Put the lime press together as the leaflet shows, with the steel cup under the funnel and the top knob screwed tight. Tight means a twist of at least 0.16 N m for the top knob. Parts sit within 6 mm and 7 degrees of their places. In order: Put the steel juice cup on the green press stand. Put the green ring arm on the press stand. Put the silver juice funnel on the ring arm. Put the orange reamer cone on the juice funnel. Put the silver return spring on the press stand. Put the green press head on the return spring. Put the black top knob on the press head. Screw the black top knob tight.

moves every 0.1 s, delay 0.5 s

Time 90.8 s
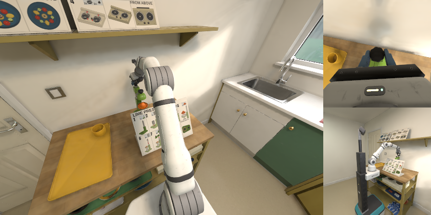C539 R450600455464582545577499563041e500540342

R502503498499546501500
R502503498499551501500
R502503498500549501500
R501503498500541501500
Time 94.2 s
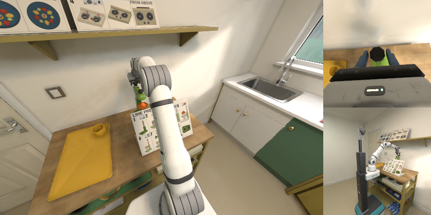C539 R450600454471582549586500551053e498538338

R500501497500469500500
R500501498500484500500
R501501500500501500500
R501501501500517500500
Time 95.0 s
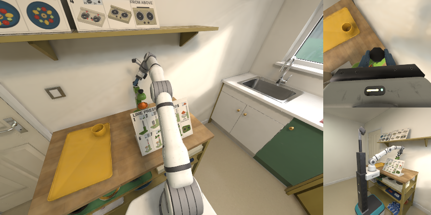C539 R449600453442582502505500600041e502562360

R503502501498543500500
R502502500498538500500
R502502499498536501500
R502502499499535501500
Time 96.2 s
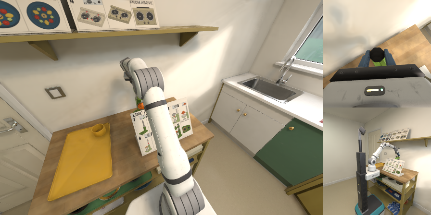C539 R452600455505582557600499493041e491540337

R499503498500505501500
hold
hold
R500500500500500500500
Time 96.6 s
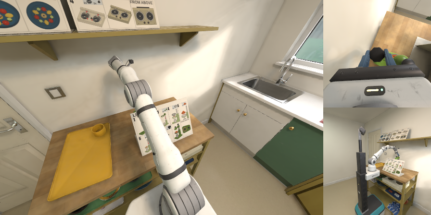C539 R453600454538582544576499436041e479556347

hold
hold
hold
R500500500500500500512
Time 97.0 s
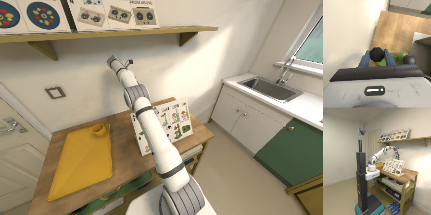C539 R453600454540582541571500430041e476563350

R499501499
R499502499500501500500
R499501499
hold
R500500500500491500500
R500500500500479500500
R500498500500465501500
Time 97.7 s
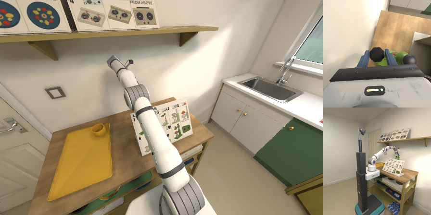C539 R453600454540582541572500430046e476563351

R498498500500453501500
R497499501501450501500
R498499500501453500500
R498498500501458500500
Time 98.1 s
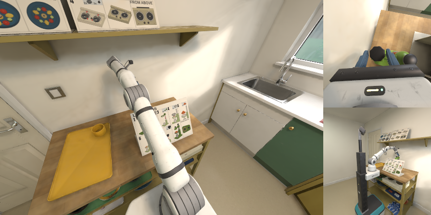C539 R452601454539582542574499432053e477561349

R498499500500462500500
R498499500500465501500
R498499500500465500500
R498499500501463500500
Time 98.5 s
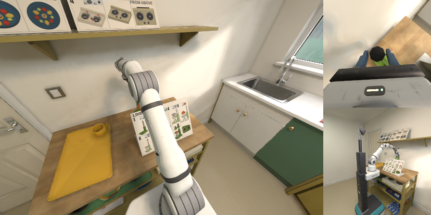C539 R452601455514582555597500476053e488542339

R498500499500460500500
R498500498500454500500
R498500497500448500484
R498500497501451500500
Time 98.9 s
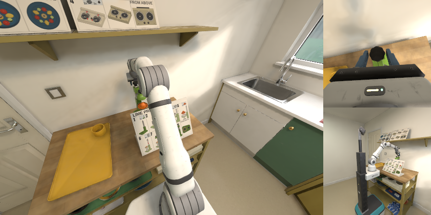C539 R450601454479582553593500538053e496538337

R499501498500460500500
R500501498500475500500
R500501499500489500500
R501501500500506500500
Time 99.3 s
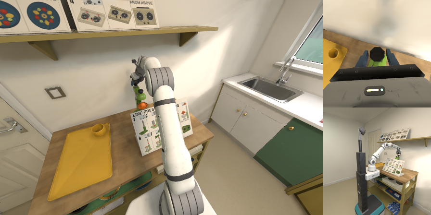C539 R450600454454582533559500581053e501543345

R501501501500521500500
R501501502500536500500
R502502502499548500500
R502502502499551499500
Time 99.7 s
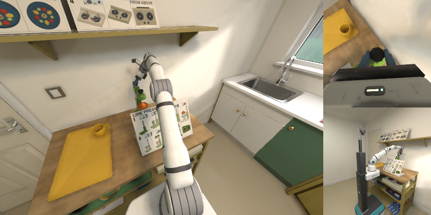C539 R449600453443582504507500600041e503561360

R503502501498547499500
R502502501498541500500
R502502500499537501500
R502502499499535501500
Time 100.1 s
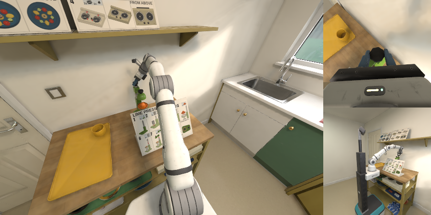C539 R449600454444581514523500597041e502551353

R502502499499535501500
R502502499498537501500
R502503498498541502500
R502503498499546502500
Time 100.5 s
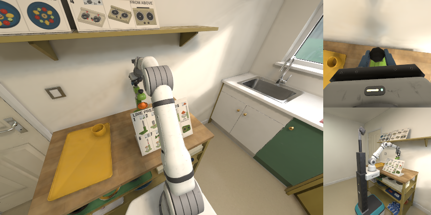C539 R450600455468582548582499557041e499539339

R502503498500552501500
R502503497500549501500
R501503498500540501500
R500503498500524501500
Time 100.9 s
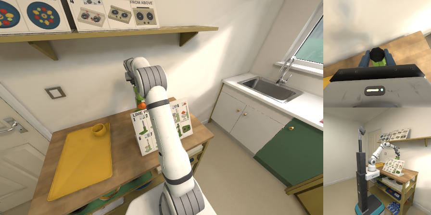C539 R451600455495582557599499511041e493539337

R499503498501511501500
hold
hold
R500500500500500500500
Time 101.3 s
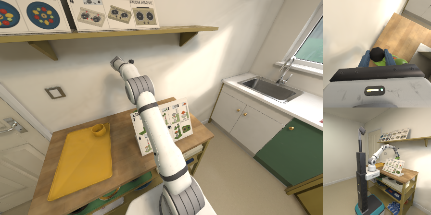C539 R452600454528582550588499453041e480553345

hold
hold
hold
hold
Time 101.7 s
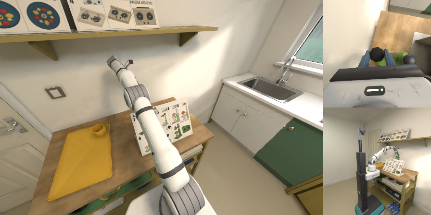C539 R453600454540582541571500430041e476563350

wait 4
R500500500500500500512
R499502499
hold
R499501499
R500500500500496500500
R500500501500485500500
R500499500500471500500
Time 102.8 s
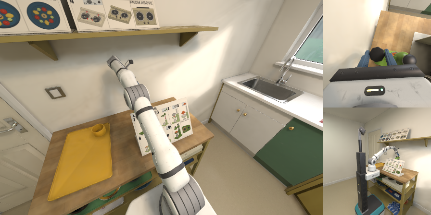C539 R453600454540582541571500430048e476563350

R499498500500457501500
R498498499500450501500
R498499500500451500500
R497499500501456500500
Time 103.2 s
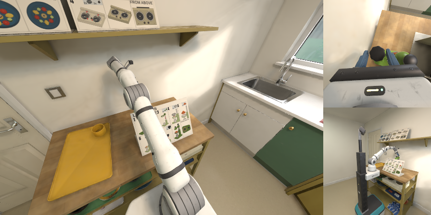C539 R452601454540582542573500431053e476561350

R497499500501461500500
R498499500500464500500
R499499500500465500500
R499500500500464500500
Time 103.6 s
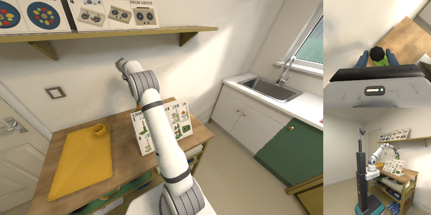C539 R452601455513582556597500477053e487544340

R498500499500461500500
R498499498500457500500
R498500498500451500500
R498500498501449500485
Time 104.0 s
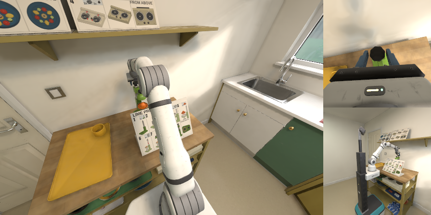C539 R450601454481582554594500533053e496538337

R499501498500455501500
R499501497500468501500
R500501498500483500500
R500500499500499500500
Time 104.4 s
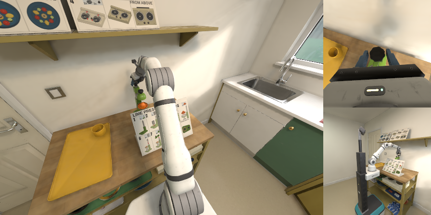C539 R450601454454582533558500582053e501542344

R500500501500515500500
R500500502500530500500
R501500502500544499496
R502500502499551499500
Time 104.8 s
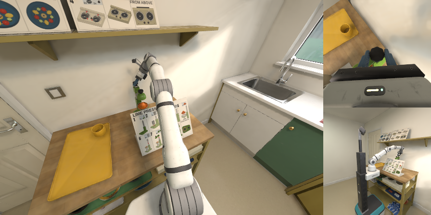C539 R449601453442582504507500600041e503560359

R502500502499549500500
R502500501499543501500
R502500500499538501500
R502501500499536501500
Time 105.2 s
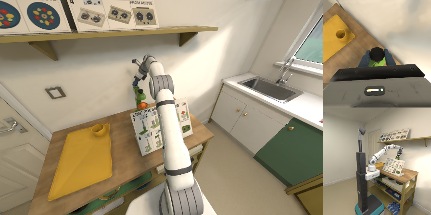C539 R449601454444582514524500597041e502553355

R502501499499535501500
R502501499499536501500
R502501499499539501500
R502501498499544502500
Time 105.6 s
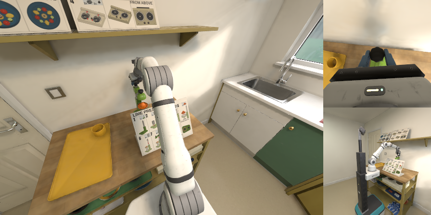C539 R450601454465582546579499561041e499539340

R502502498499550502500
R502502498500550502500
R501502498500543501500
R500502498501531501500
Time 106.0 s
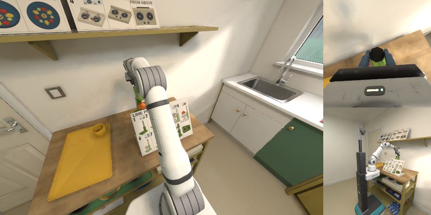C539 R451601455496582557600499509041e493538337

R500502498501517501500
hold
hold
R500499499500500500500
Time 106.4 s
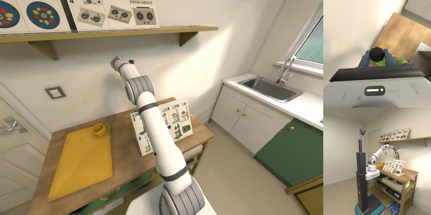C539 R452601454532582548584499446041e482550344

hold
hold
hold
hold
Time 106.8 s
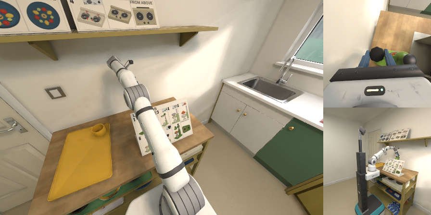C539 R453601454541582541571500430041e476563350

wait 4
R500500499500500500512
R499501499
hold
hold
R500500500500495501500
R500500501500483501500
R500499500500469500500
R499498500500456500500
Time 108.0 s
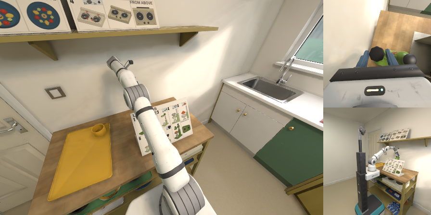C539 R452601454541582541571500430053e476563350

R497499500500450500500
R498499500501452500500
R498499500501457500500
R498499500500461501500
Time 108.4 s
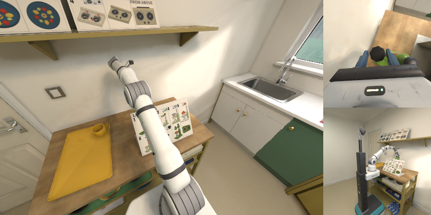C539 R452601454534582546581500441053e478557348

R498499500500464500500
R499499500500465500500
R498499499500464500500
R498500499500461500500
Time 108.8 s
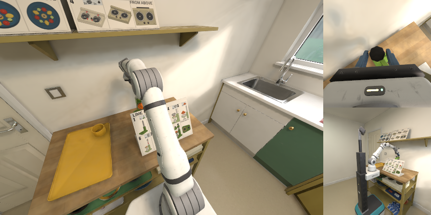C539 R451601454499582557600499503053e490541338

R498500499500456500500
R498500498500450500500
R498500498501449500484
R499501498501456501500
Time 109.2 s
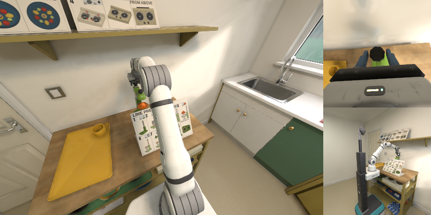C539 R450601454474582551589500545053e497538338

R499501497500469500500
R501501498500485500500
R501501500500501500500
R501501501500517500500
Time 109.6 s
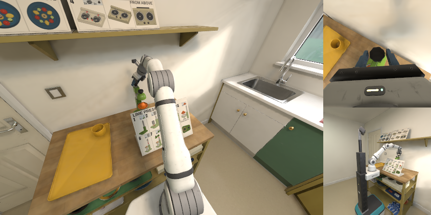C539 R450601454448582523540500592053e502546348

R501501502499532499500
R502501502499545499500
R502501502499551499500
R503502501499549500500
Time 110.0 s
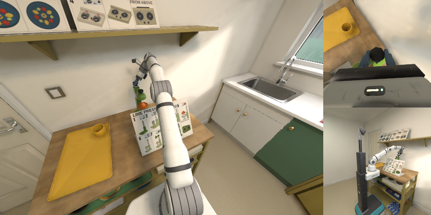C539 R449601453442582503505500600040e502562360

R503502501499543501500
R502502500499538501500
R502502499498536501500
R502502499498535501500
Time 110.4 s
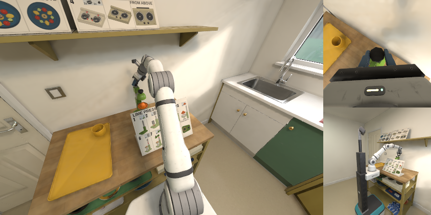C539 R449601454448582524542500591040e502547350

R502502498498536501500
R502502498498539501500
R502503498499544502500
R502503498499550502500
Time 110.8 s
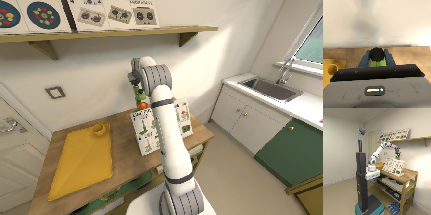C539 R450601455475581553590499544040e498538338

R502503497499550501500
R501502497500543501500
R500502498501530501500
R499503498501516501500
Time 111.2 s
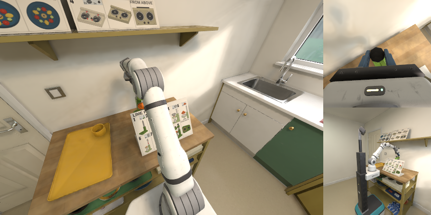C539 R452600455505582557600499493041e491540337

hold
hold
R500500500500500500500
hold
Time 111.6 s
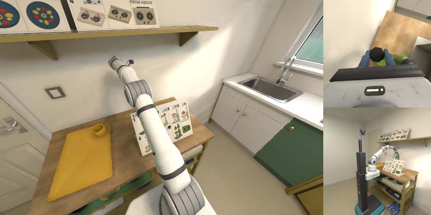C539 R453600454537582543577499436041e479556347

hold
hold
R500500499500500500512
hold
R499502499
